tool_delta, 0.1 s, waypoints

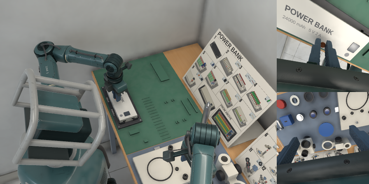R 153 855 415, 0 100 0, -36 0 93, 110. L -104 1061 884, 0 100 1, 60 0 -80, 11. Base. Camera 1125, -1 76 65, 100 1 0

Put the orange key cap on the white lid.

R500500500 L483548502499499521498 B500499499
